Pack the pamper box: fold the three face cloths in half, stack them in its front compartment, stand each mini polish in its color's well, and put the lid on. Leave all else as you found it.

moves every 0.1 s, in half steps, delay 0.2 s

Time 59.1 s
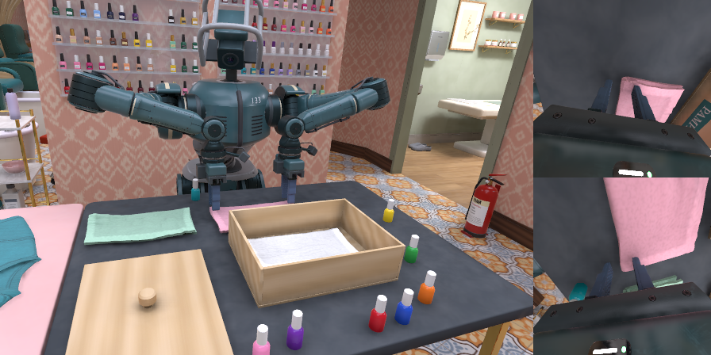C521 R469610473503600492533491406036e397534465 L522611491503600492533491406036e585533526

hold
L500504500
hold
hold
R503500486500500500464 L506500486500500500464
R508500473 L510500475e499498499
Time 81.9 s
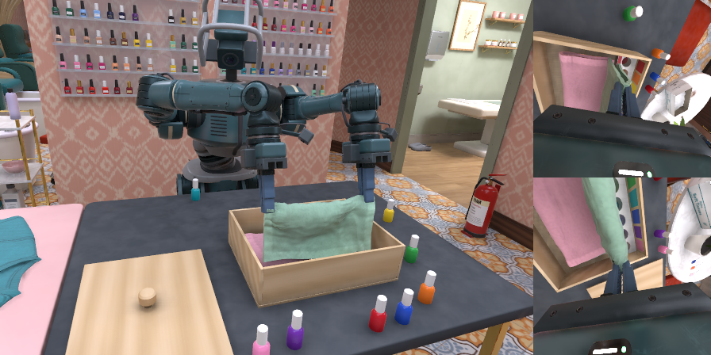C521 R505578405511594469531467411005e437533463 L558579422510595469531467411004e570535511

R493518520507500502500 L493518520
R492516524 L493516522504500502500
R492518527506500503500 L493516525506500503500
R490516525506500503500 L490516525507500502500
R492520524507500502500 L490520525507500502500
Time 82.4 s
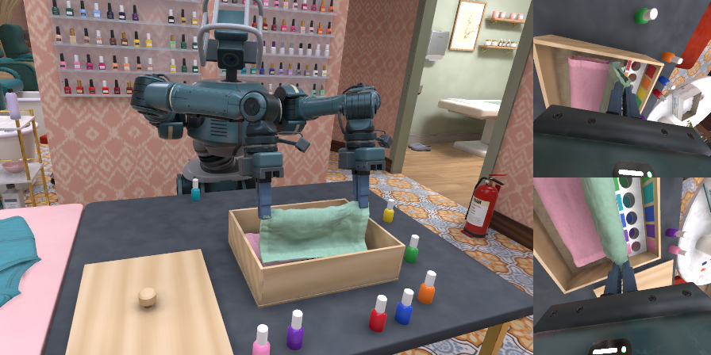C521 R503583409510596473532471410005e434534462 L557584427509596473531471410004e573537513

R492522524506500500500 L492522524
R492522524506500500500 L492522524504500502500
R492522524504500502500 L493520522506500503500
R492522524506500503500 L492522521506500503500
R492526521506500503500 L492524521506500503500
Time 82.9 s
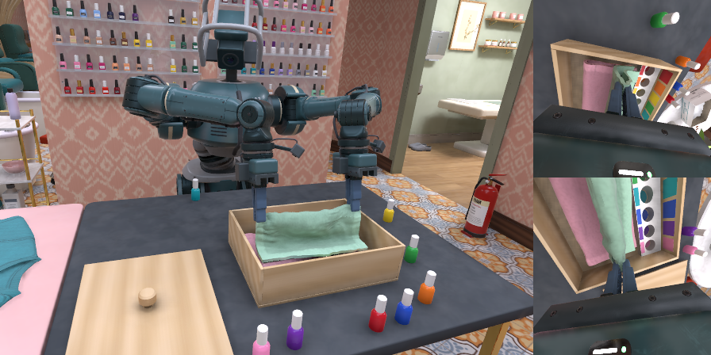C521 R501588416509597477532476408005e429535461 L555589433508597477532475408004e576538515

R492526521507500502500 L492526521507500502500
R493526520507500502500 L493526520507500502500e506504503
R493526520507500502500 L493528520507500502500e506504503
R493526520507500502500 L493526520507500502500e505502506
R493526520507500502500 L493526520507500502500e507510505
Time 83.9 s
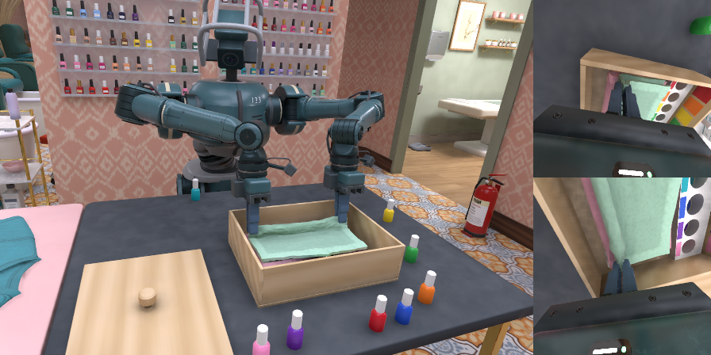C521 R497601426504599487533486407005e425539460 L551602443504599487533486407004e581542518

R498504504503500500500
R500500500
hold
R500500500500500500519 L500500500500500500519
hold
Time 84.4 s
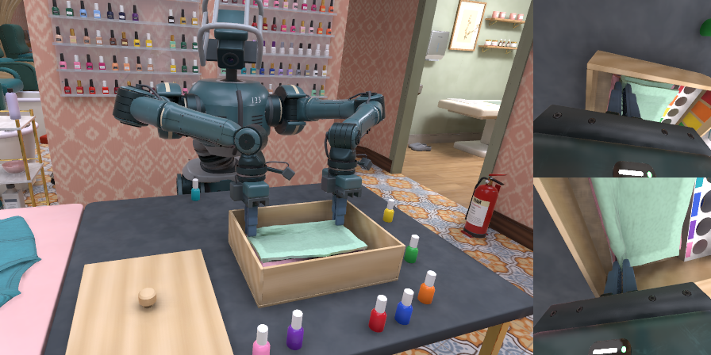C521 R497604428504599489533488406005e424540459 L550604445504599489533488406004e581543518

R500498500 L500498500
R500496500 L500496500
R500492500 L500492500
R500484500 L499482501501500501500
R500472500503500500500 L499472501503500503500
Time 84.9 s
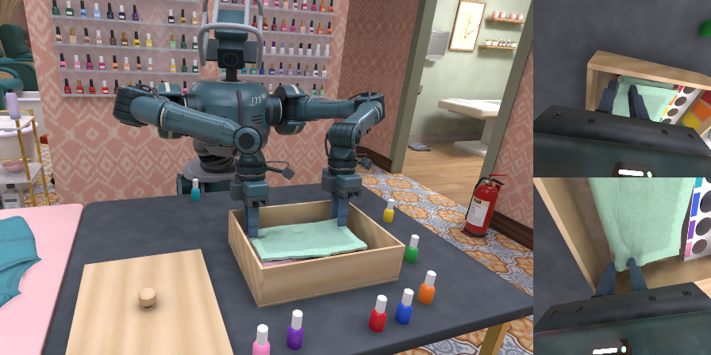C521 R497603428504599489533488406024e424540459 L550604445504599489533488406023e581543518

R499456501504500502500 L499458501504500502500
R500444503 L499446501
R501436501501500501500 L499436501503500500500
R499442501 L500440503
R500462500503500500500 L500462503
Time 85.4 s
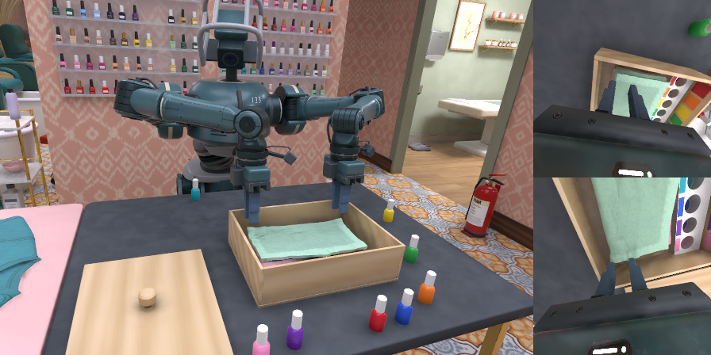C521 R497593428504599491533490406024e425536460 L550594445503600491533490406023e580539518

hold
L500500497
hold
L500500500
R497500506500500500517 L501496504
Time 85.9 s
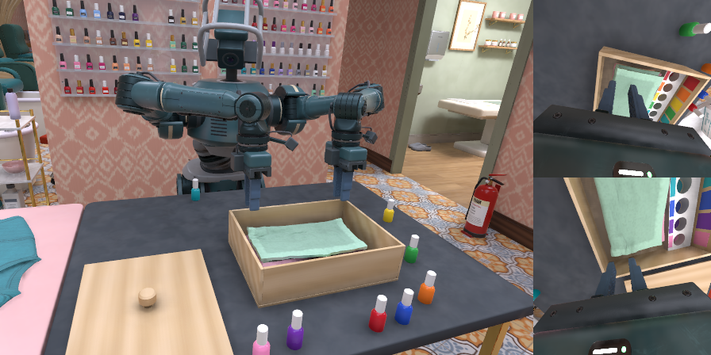C521 R497587428503600492533491406024e425533461 L550587446503600492533491406023e579536519

R479496533501500501500 L502482523
R458492560 L504466543
R445490577504500502500 L504458558
R447494578506500503500e434482511 L506462560
R447498578505502506500 L508472563503500500500
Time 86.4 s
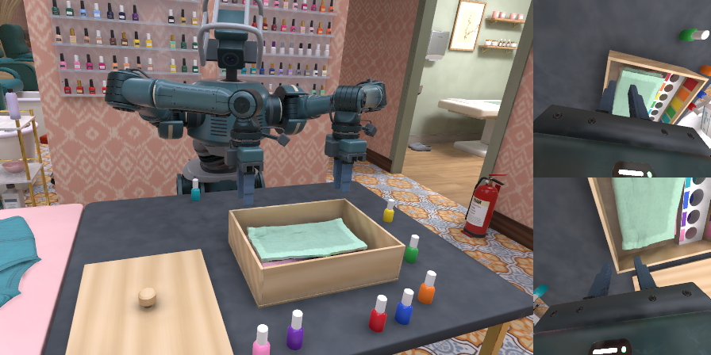C521 R491586437503600492533492406041e419532462 L551582451503600491533491406023e582534522

R448500577501502510500 L510478564504500502500
R448502574499500511500 L511482566
R450504573501500513500 L512486570504500502500
R450504573501500513500 L512488570504500502500e527494554
R450504573501500513500 L512488570504500502500
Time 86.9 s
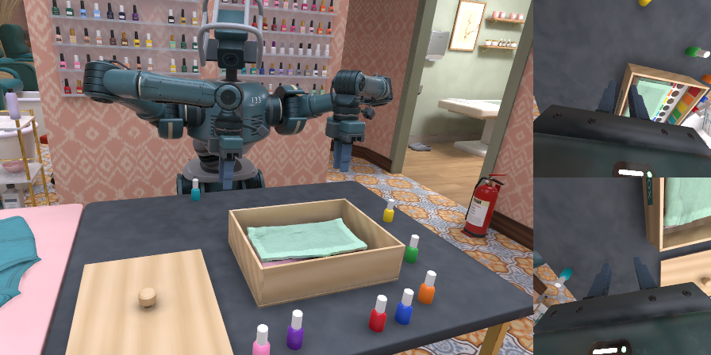C521 R477585456496600494533495406041e405528465 L553576468502600493533492406023e590532534

R448504571501500513500e478482515 L512488570504500502500
R451506571499502511500 L512490570504500502500
R453508570499502511500 L512490570506500500500
R454512569499500511500 L511488571
R460516560501500507500 L511486568503500500500
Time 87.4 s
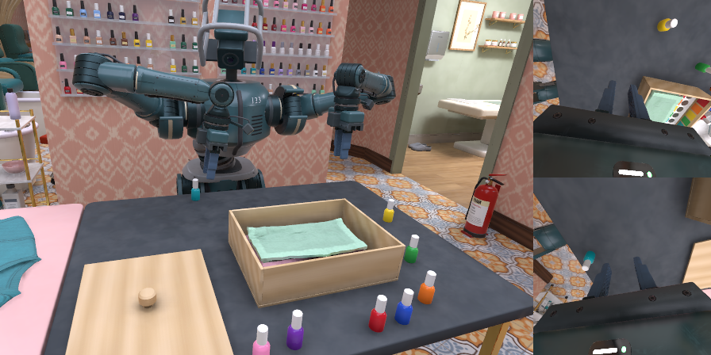C521 R464587475485599493533498406041e399524468 L556573487501600496533496406023e597532548

R465524556 L512488570504500502500
R466530552501500501500e490500504 L512490570
R469530547 L511490566504500502500
R483518529 L507494540
R494508511 L502498514
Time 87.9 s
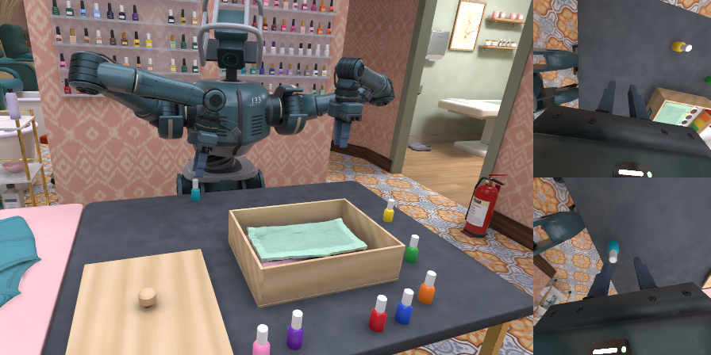C521 R454593490480598492533499406041e396524469 L559570505500600498533498406023e602535562

hold
hold
R496518504500500500490
R491536508
R491538508
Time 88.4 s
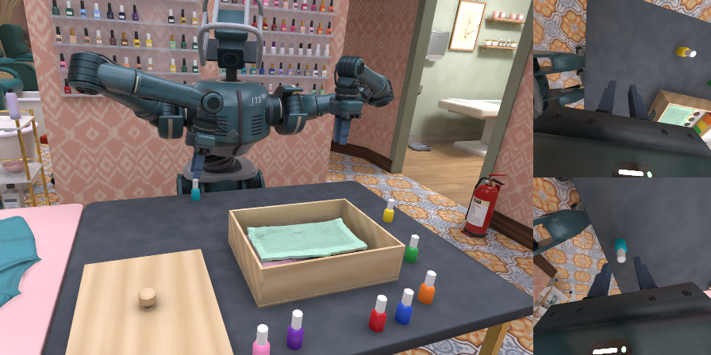C521 R452594493481598493533500406041e395524469 L559569509500600500533500406023e602536566

R497528503
R500522500
R501520499
R501512499
hold
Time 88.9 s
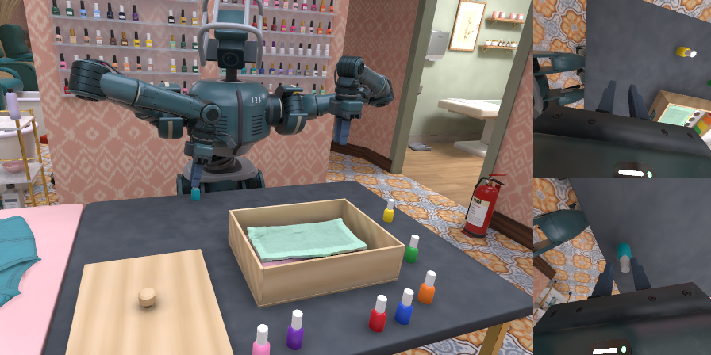C521 R451603494480598493533500406031e396528467 L559569509500600500533500406023e602536566

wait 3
R500500500501500501496
hold
R500500500500500500496
R500500500500500500496
R500500500500500500496
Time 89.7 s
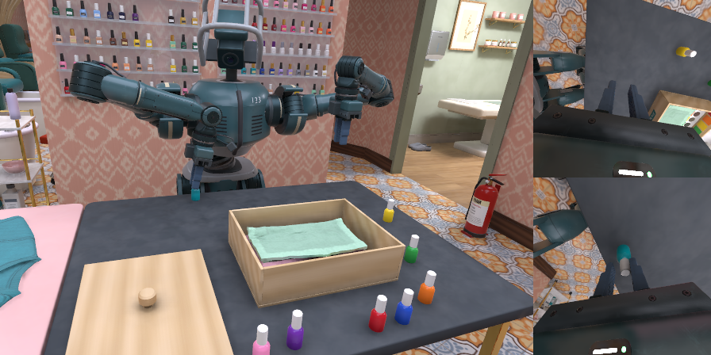C521 R451604494480598493533500406027e397529466 L559569509500600500533500406023e602536566

R500500500500500500496
R500500500500500500496
R500500500500500500496
R500500500500500500496
hold
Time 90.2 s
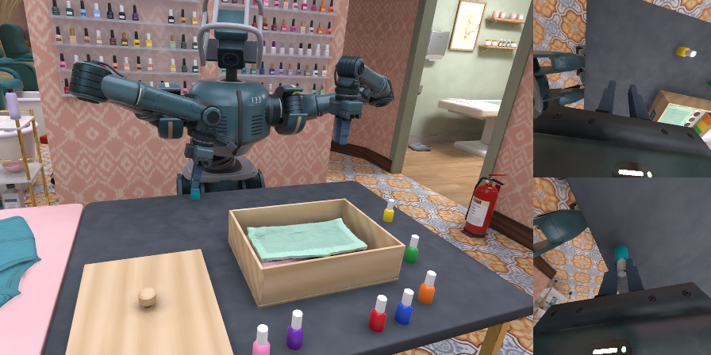C521 R451604494480598493533500406016e397529466 L559569509500600500533500406023e602536566

R500500500500500500496
hold
R500500500500500500505
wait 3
R501478499
R506456495
R512446489e489472515
R516450482500500500500e494472514
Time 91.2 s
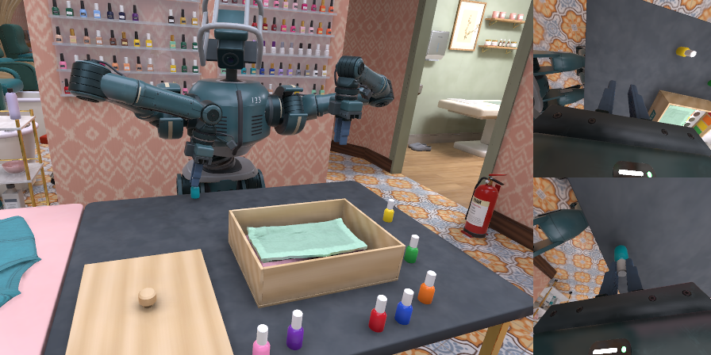C521 R451601494480598493533500406015e397528467 L559569508500600500533500406023e602536566

R525452471
R533456462
R540460455
R543462450
R549464444
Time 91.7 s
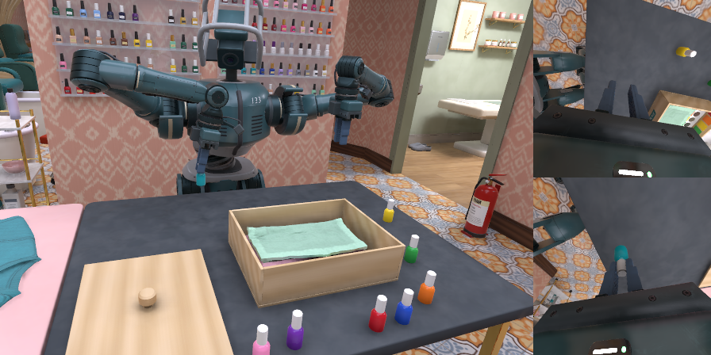C521 R458588487480598493533500406015e397522470 L559569509500600500533500406023e602536566

R552468442
R558476436e548492494
R564482431
R567486428
R570490425
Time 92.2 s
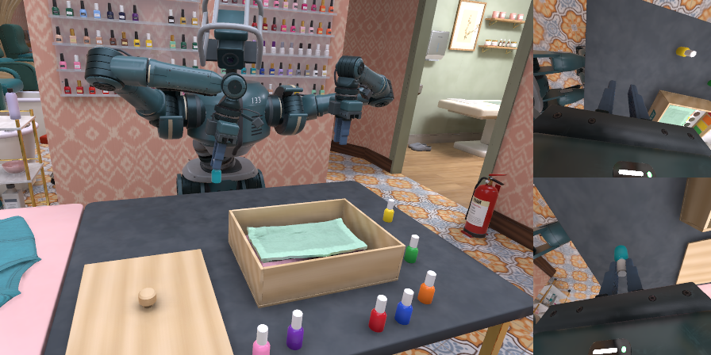C521 R471580472480598494533501406015e406521468 L559569509500600500533500406023e602536566

R572492424
R573492423497500500500
R573490423
R573490423
R572492424
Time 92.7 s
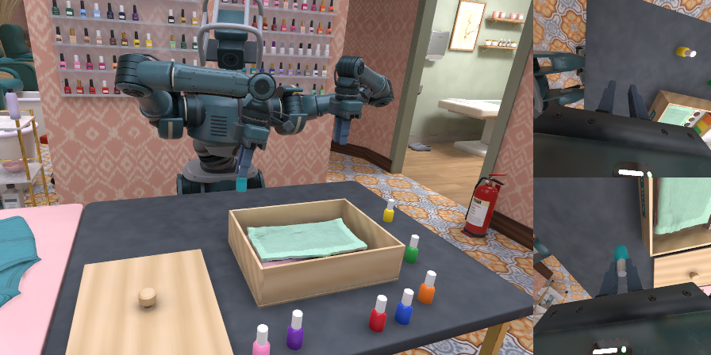C521 R490577452480598494533501406015e424523466 L559569509500600500533500406023e602536566

R569492427
R545494454
R516498482
hold
hold
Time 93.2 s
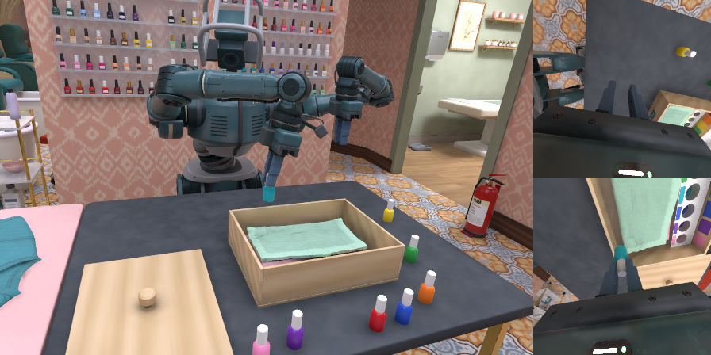C521 R505575436480598494533501406015e446528468 L560569508500600500533500406023e602536566

hold
hold
R496500498 B500500502
R493500498500502500500 B500500503
R490500498 B500500505
R490500498500502500500 B500500506
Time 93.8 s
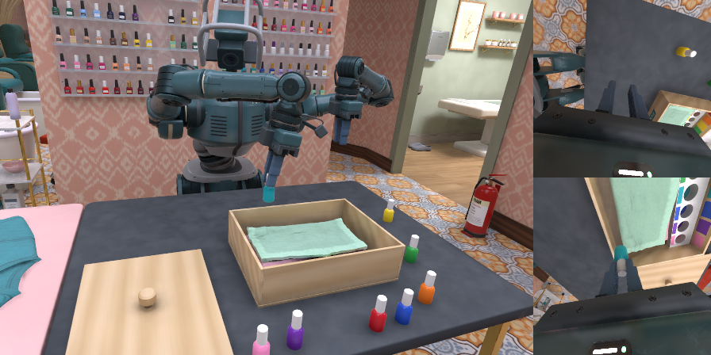C521 R505575436480598493533500406015e446528468 L559569509500600500533500406023e602536566

R487500498500504500500 B500500507
R483498496 B500500508
R482498495500504500500 B500500510
R480500496500504500500e482490498 B500500511
R479500495500506500500 B500500512
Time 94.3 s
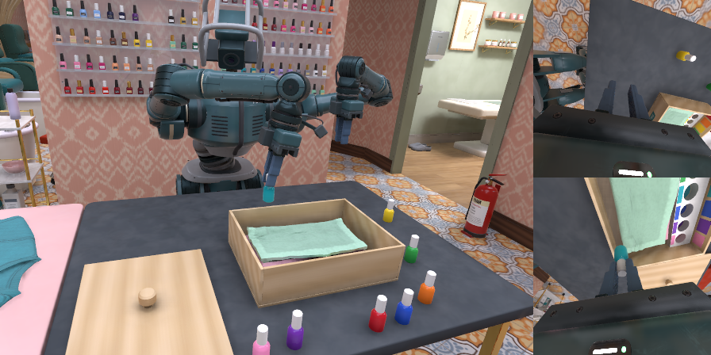C521 R505575436480598493533500406015e445527467 L561569511500600500536500407023e602536569

R475500493500506500500 B501500513
R473500492500506500500 B501500515
R472500493500506500500 B500500516
R469500493500506500500 B500500517
R468500494500506500500 B500500518
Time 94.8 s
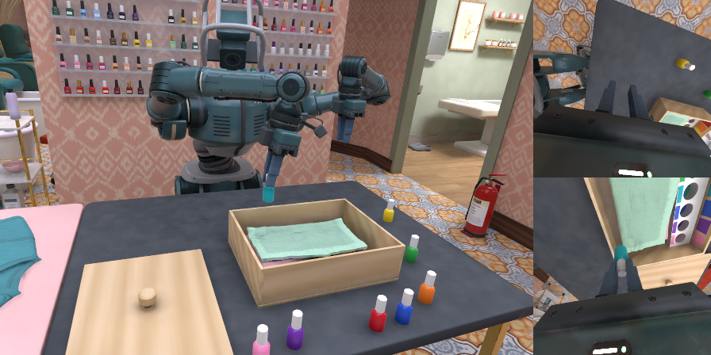C521 R505575436480598493533500406015e444526464 L563569515500600500540500408023e602536575

R465500491500508500500 B500500519
R465500491500508500500 B500500520
R464498493500508500500 B500500520
R462500491501508501500 B501499521
R459500491501510501500 B501499522
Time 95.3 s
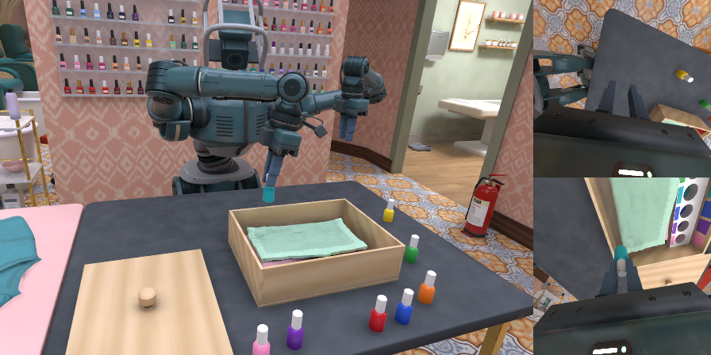C521 R505575436481598493533499406015e443525460 L566569521500600500546500411023e601536584

R458500490500510500500 B500500523
R458500490500510500500 B500500523
R457498491500510500500 B500500524
R455500489500510500500 B501500524
R455500489500510500500 B500500525
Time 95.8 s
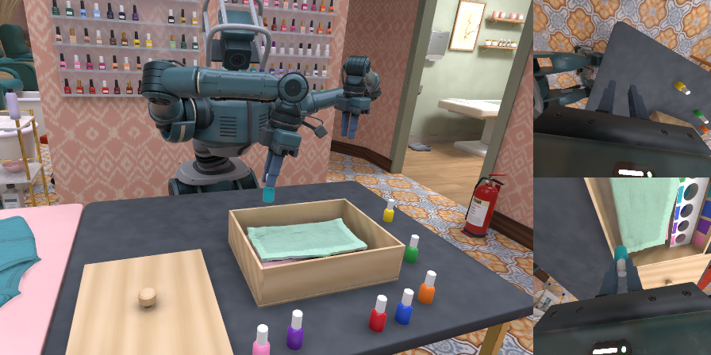C521 R505575436480598493533500405015e442525455 L570569529500600500553500415023e599536594

R455500489500510500500 B500500525
R455500489500510500500 B500500526
R452500489500510500500 B501500526
R452500489501510501500 B501500526
R452500489501510501500e458496498 B500500526
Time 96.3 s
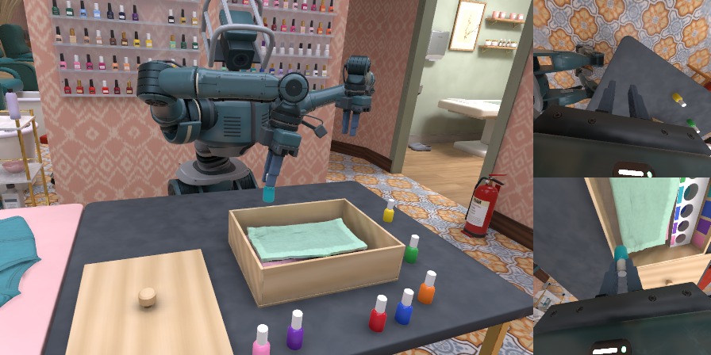C521 R505575436481598493533500406015e441525451 L572569538500600499560500420023e596536606

R452500489500510500500 B500500526
R454498491500510500500 B500500526
R454500488500510500500 B501500526
R454500488500510500500 B500499526
R455500489500510500500 B500499525
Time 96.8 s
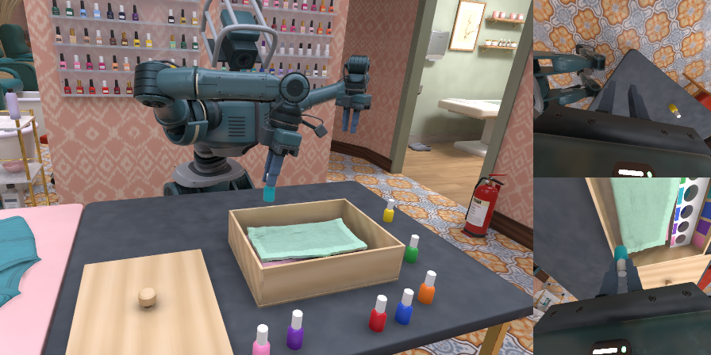C521 R505575437481598493533500406015e441525446 L575569548500600499568500426023e592536617

R455500489500510500500 B500500524
R455500489500510500500 B501500524
R457500491501510501500 B501500524
R457500491501510501500 B500500524
R459500491500510500500 B500500523
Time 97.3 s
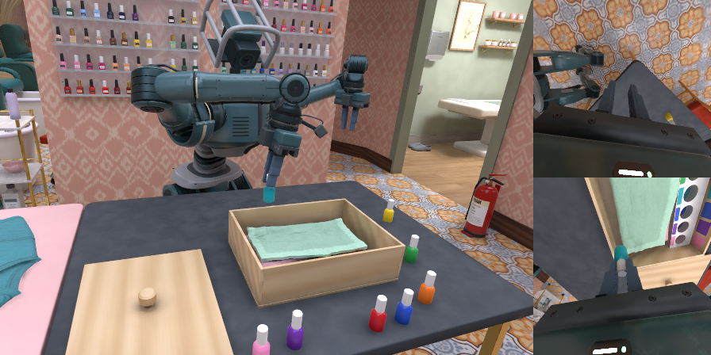C521 R505575436481598493533500406015e440527442 L576569557500600499574500433023e587536628

R462498491499508501500 B500500523
R461500490500508500500 B501500522
R462500491500508500500 B500500521
R465500491500508500500 B500500519
R466500493500508500500 B500500519
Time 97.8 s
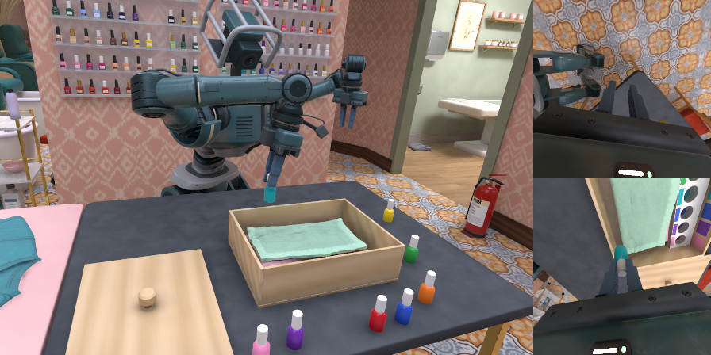C521 R505575436480598493533500406015e441530439 L576569566500600499579500439023e581536638

R468500491500508500500e469504501 B501500518
R469500493500506500500 B500500517
R472498493500506500500 B500500516
R472500493500506500500 B500500515
R476500495500506500500 B501500514
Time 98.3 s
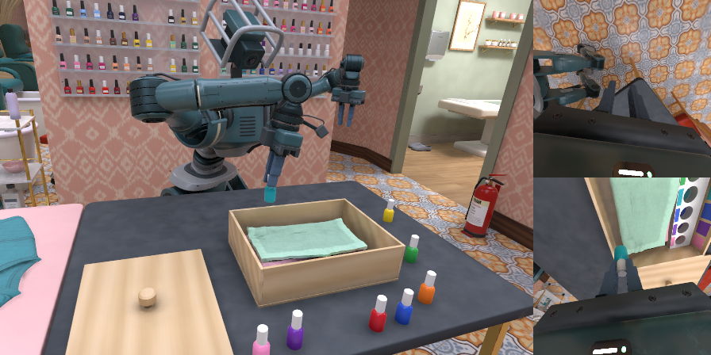C521 R505575436481598493533500406015e442532437 L576569573500600499583500445023e576536645

R478500493 B500500513
R480500496500504503500 B500500511
R480500496501504501500 B500500510
R485500495500504500500 B500500509
R487500495 B500500508
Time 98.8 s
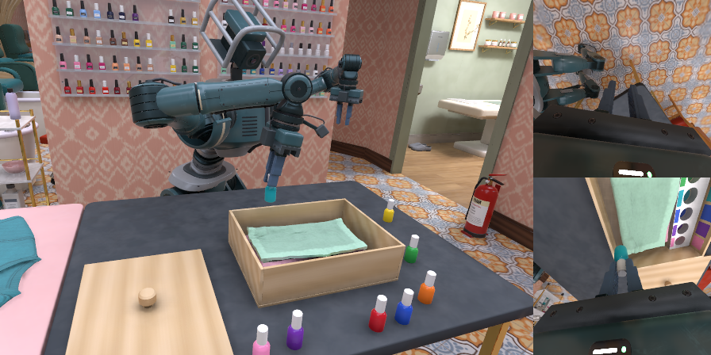C521 R505575437480598493534500406015e442534435 L576569578500600499586500449023e572536650

R490498498500502500500 B500500506
R492500500500502500500 B500499505
R493500498500502500500 B500499503
B500500502
hold
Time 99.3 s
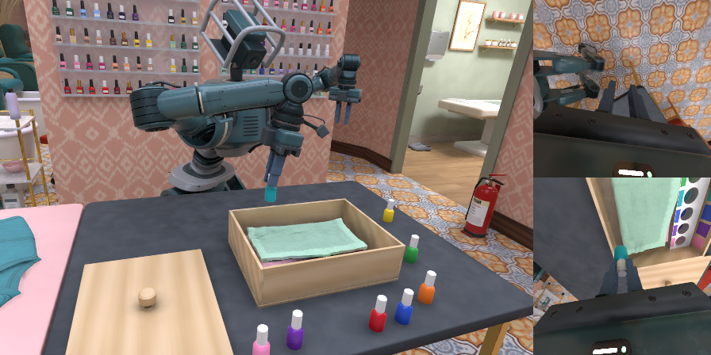C521 R506575437480598493534500406015e443536434 L575569581500600499587500451023e569536652

hold
hold
hold
R526504466
R552508429
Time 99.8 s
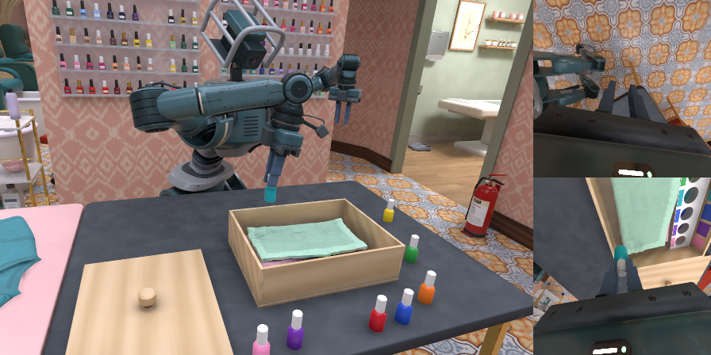C521 R505575437480598493534500406015e443536434 L575569581500600500587500452023e569536653

R565512411
R565512411
R562514417
R558518421497500500500e568492509
R547524433
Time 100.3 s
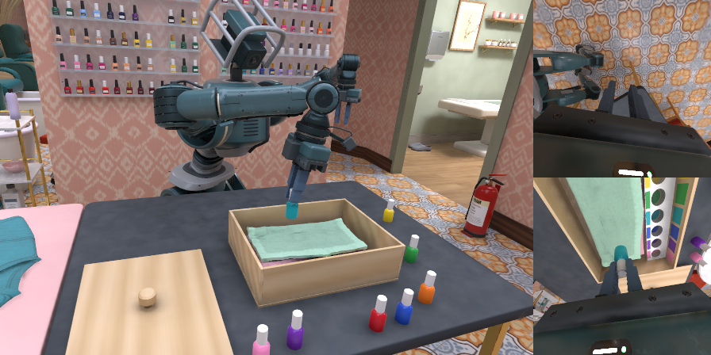C521 R519577419480598494533501406015e454534434 L575569581500600499587500452023e569536653

R538530444
R529534455
R522536464
R514534477
R509532483
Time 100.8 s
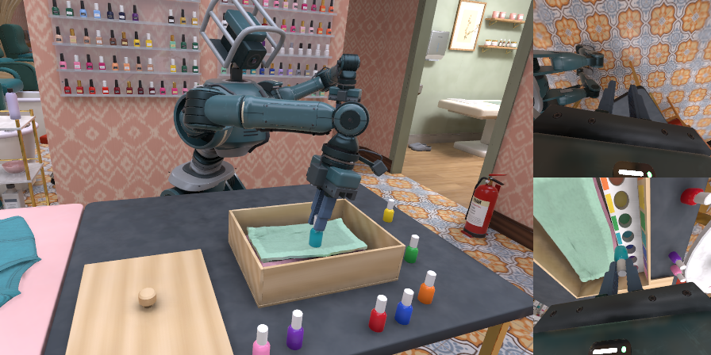C521 R529585404480598493533500406015e470535436 L575569581500600500587500452023e569536653

R505528490
R503524497
R500516500
hold
R500500500
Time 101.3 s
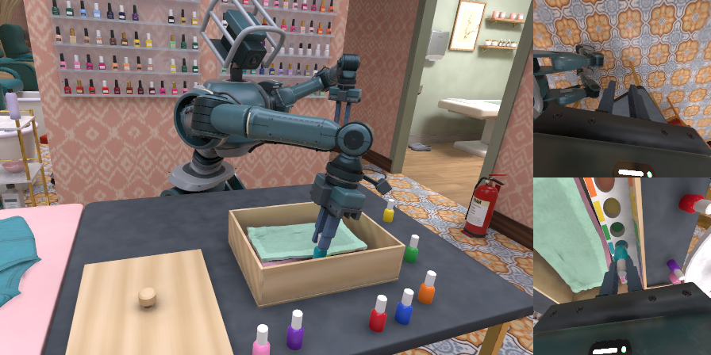C521 R531592401480598493533500406015e474539436 L575569581500600499587500452023e569536653

hold
R500500500
R500506497
R502514496
R502518496
R501518499
R500518500
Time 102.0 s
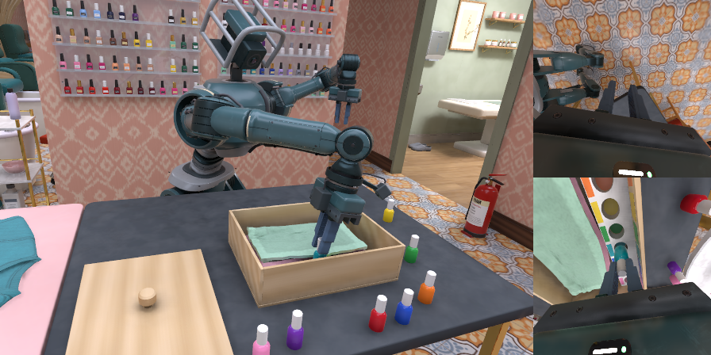C521 R531595400480598493533500406015e474540435 L575569581500600500587500452023e569536653

R499518501
R500518500
R500518500
R500518500
R500516500
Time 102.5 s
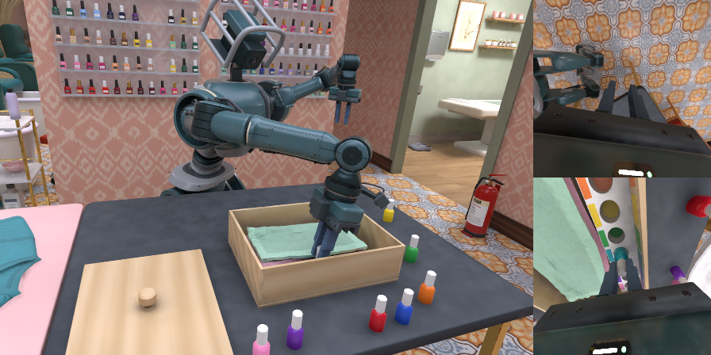C521 R531599400480598493533500406015e474542435 L575569581500600499587500452023e569536653

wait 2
R500500500
hold
R500500500500500500510
R500500500500500500507
hold
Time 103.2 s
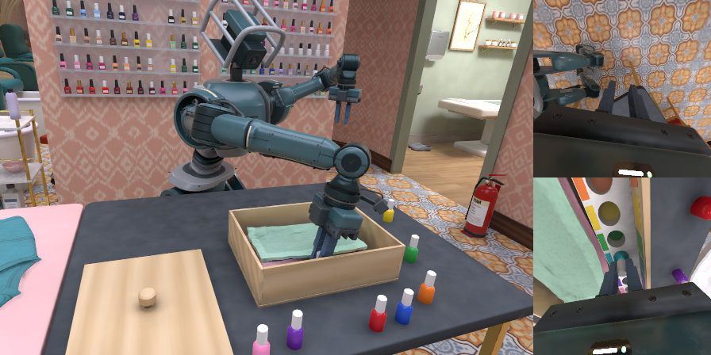C521 R531602400480598493533500406015e474543435 L575569581500600500587500452023e569536653

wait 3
R500496500
R500476500
R501454501500500497500
R504444504503500489500
R505444509508500479500
